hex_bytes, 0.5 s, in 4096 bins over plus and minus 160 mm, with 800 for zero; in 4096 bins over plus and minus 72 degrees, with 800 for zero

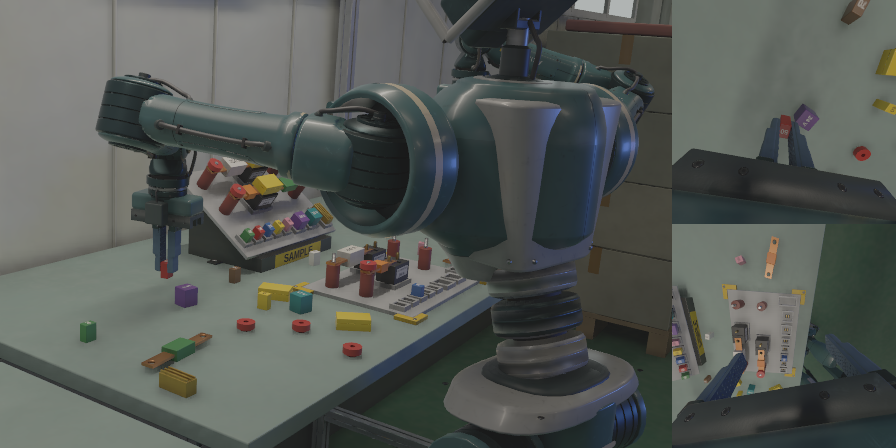R 253 219 1532, 0 100 0, 96 0 -27, 110. L -259 413 1324, 0 100 0, 94 0 -33, 13. Base. Camera 480, 2 24 97, 100 -7 0

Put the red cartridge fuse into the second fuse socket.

80080080080080080000091AD265C180C805A3EFFF800800800
